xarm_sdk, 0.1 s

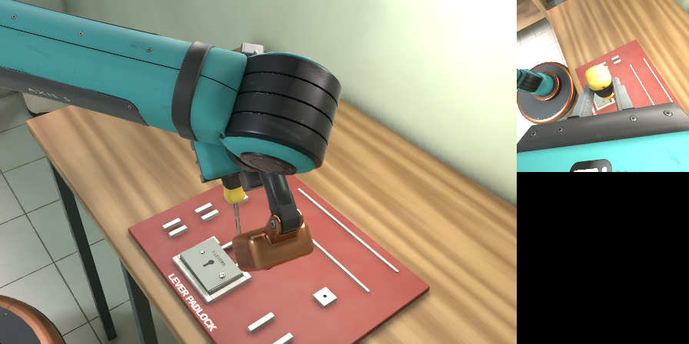R 461 -441 226, 29 61 -74, 91 -41 2, 33. Camera 117 -820 641, 55 53 -64, 69 -72 0
arm.set_servo_cartesian([461.4, -440.9, 226.1, 178.6, -42.4, 66.6])
arm.set_gripper_position(252)

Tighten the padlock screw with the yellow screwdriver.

arm.set_servo_cartesian([432.9, -440.6, 211.1, 179.5, -49.9, 64.7])
arm.set_gripper_position(178)
